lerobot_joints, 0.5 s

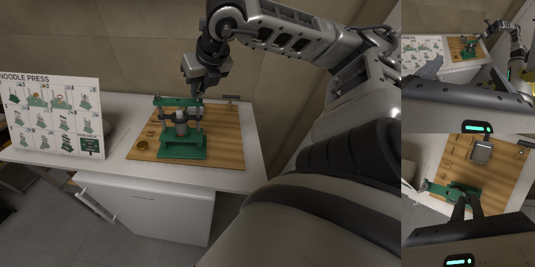R joints 116 77 -94 130 -99 91 67, 405 -317 265, 48 -12 -87, -27 -96 -2, 17. L joints 108 59 -42 91 -48 94 -12, 357 215 558, 26 -83 -49, -96 -29 0, 110. Torso joints 467. Base. Head -42 43. Camera 102 -56 466, 54 -49 -68, -67 -74 0
{"right_j1.pos": 116.0, "right_j2.pos": 77.4, "right_j3.pos": -93.9, "right_j4.pos": 130.0, "right_j5.pos": -99.3, "right_j6.pos": 90.7, "right_j7.pos": 67.2, "right_grip.pos": 15, "left_j1.pos": 107.6, "left_j2.pos": 59.4, "left_j3.pos": -42.3, "left_j4.pos": 90.5, "left_j5.pos": -47.9, "left_j6.pos": 93.5, "left_j7.pos": -11.8, "left_grip.pos": 100, "t1.pos": 467.4, "forward.pos": 0.0, "left.pos": 0.0, "turn_left.pos": 0.0, "pan.pos": -41.9, "tilt.pos": 42.9}

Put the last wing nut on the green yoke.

{"right_j1.pos": 114.7, "right_j2.pos": 77.9, "right_j3.pos": -94.6, "right_j4.pos": 130.7, "right_j5.pos": -100.7, "right_j6.pos": 89.5, "right_j7.pos": 67.6, "right_grip.pos": 0, "left_j1.pos": 107.6, "left_j2.pos": 59.4, "left_j3.pos": -42.3, "left_j4.pos": 90.5, "left_j5.pos": -47.9, "left_j6.pos": 93.5, "left_j7.pos": -11.8, "left_grip.pos": 100, "t1.pos": 467.4, "forward.pos": 0.0, "left.pos": 0.0, "turn_left.pos": 0.0, "pan.pos": -41.9, "tilt.pos": 42.9}
